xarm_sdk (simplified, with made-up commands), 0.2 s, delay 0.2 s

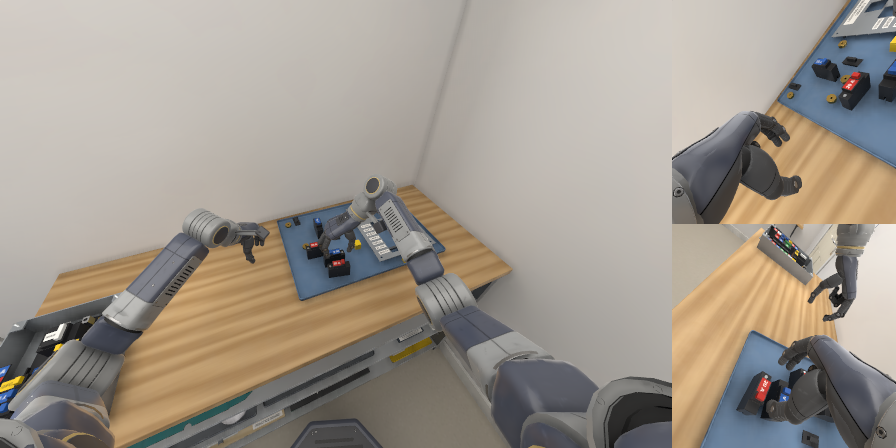R 573 -32 131, 0 0 -100, -13 99 0, 53, tips 15 13 124, 24 81 126, 6 81 126, -10 41 66, -22 39 60. L 579 223 138, 0 0 -100, -99 10 0, 53, tips 15 -13 125, 24 -80 126, 6 -81 126, -10 -41 66, -21 -39 59. Base. Head -3 43. Camera 117 0 672, 73 -4 -68, -5 -100 0
right.set_servo_cartesian([573.2, -32.3, 131.1, -179.8, 0.1, -172.6])
right.set_gripper_position(473)
right.move_thumb(14.8, 12.5, 124.5)
right.move_index(23.8, 80.7, 125.8)
right.move_middle(6.5, 81.1, 125.6)
right.move_ring(-10.0, 40.7, 65.9)
right.move_little(-21.6, 39.2, 59.6)
left.set_servo_cartesian([578.9, 222.8, 138.2, -179.9, -0.3, -95.7])
left.set_gripper_position(465)
left.move_thumb(14.9, -12.9, 124.7)
left.move_index(23.8, -80.3, 125.5)
left.move_middle(6.4, -80.5, 125.7)
left.move_ring(-9.8, -40.6, 65.5)
left.move_little(-21.4, -39.3, 59.5)
base.move(0.0, 0.0, 0.0)
head.move(-2.9, 42.9)

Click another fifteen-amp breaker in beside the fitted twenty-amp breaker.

right.set_servo_cartesian([574.4, -35.1, 130.4, -179.9, 0.0, -172.7])
right.move_thumb(14.3, 12.0, 124.5)
right.move_index(23.7, 81.4, 125.8)
right.move_middle(6.4, 81.1, 125.6)
right.move_ring(-10.0, 40.7, 66.0)
right.move_little(-21.1, 39.3, 59.4)
left.set_servo_cartesian([579.9, 220.1, 138.1, -179.9, -0.3, -95.8])
left.set_gripper_position(464)
left.move_thumb(14.9, -13.2, 124.7)
left.move_index(23.8, -80.5, 125.6)
left.move_ring(-9.8, -40.6, 65.0)
left.move_little(-21.3, -39.5, 59.4)
